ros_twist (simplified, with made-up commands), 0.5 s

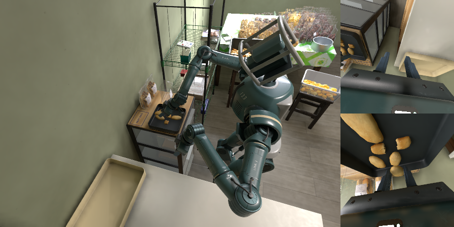R 580 -1 946, 64 -4 -77, 6 100 0, 33. L 393 304 1048, 41 -4 -91, 9 100 0, 42. Base. Camera 237 780 1874, 23 -63 -74, -96 -26 -8

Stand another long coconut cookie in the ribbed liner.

right_twist: {linear: {x: -0.006, y: -0.009, z: 0.037}, angular: {x: 0.12, y: 0.01, z: -0.05}}
right_gripper: {position: 0.031}
left_twist: {linear: {x: 0.000, y: 0.000, z: 0.000}, angular: {x: 0.00, y: 0.00, z: 0.00}}
left_gripper: {position: 0.042}
cmd_vel: {linear: {x: 0.000, y: 0.000}, angular: {z: 0.000}}
